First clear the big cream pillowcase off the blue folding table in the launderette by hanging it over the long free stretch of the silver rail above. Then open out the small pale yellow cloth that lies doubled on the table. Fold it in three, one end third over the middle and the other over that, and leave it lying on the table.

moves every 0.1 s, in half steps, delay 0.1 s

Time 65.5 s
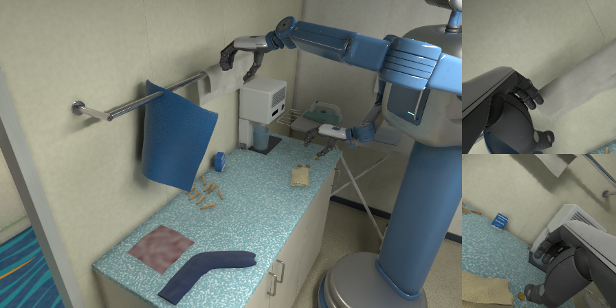C530 R609717632457587526426450546060t521526677i530607678m505607678r482608673l460611655e724665695 L508596580464591522577542452063t521476677i530392678m505392678r482391673l461388655e610555455

done
